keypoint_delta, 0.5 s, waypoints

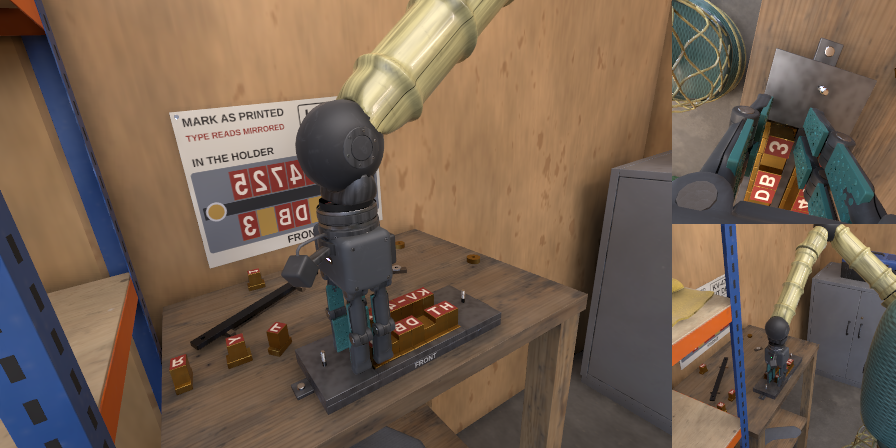R 1 262 331, 0 100 0, -45 0 89, 34. Base. Camera 316, -4 32 95, 99 11 0

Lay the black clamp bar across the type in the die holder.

R493470518501499502498499500 B500500500
